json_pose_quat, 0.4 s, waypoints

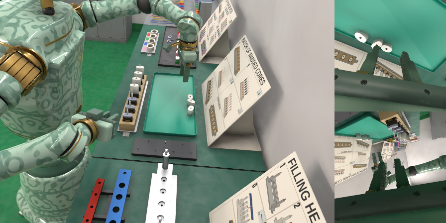R 359 -242 167, 26 91 -33, -96 28 1, 18. L 578 93 136, -1 0 -100, -24 97 0, 43. Base. Camera 540 -873 678, -2 80 -60, 100 6 5
{"right": {"position": [0.359, -0.242, 0.167], "rotation": [0.462, -0.488, 0.652, 0.351], "gripper": 0.018}, "left": {"position": [0.578, 0.093, 0.136], "rotation": [0.003, 0.120, -0.993, 0.000], "gripper": 0.043}, "base": [0.000, 0.000, 0.000]}

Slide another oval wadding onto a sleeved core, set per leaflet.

{"left": {"position": [0.613, 0.098, 0.078], "rotation": [-0.001, 0.007, -1.000, 0.001]}}
